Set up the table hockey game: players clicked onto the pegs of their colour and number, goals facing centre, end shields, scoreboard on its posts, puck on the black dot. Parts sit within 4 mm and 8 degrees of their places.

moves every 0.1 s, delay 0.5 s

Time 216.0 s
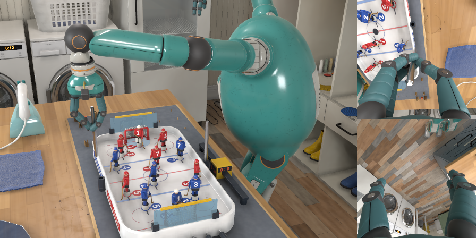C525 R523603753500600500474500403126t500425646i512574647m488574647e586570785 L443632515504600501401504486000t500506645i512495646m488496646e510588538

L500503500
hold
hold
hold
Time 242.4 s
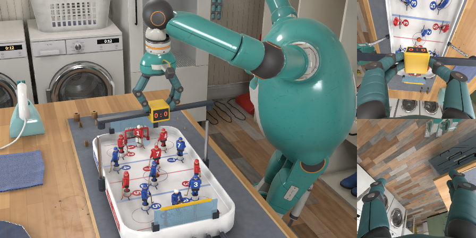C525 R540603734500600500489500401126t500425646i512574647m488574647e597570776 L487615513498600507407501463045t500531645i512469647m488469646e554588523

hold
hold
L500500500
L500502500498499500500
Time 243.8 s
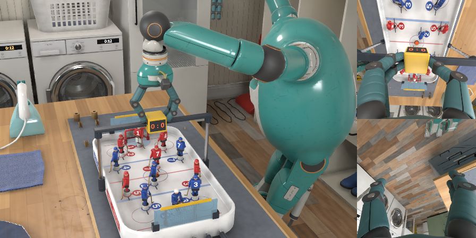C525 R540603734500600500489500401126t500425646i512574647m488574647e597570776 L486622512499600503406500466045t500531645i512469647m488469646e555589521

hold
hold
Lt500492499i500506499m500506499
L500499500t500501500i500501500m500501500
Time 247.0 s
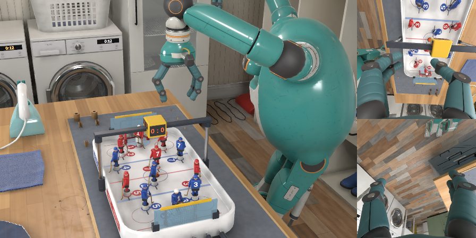C525 R540603734500600500489500401126t500425646i512574647m488574647e597570776 L500611522500600500406500466059t500538645i512462647m488463647e567585518

done
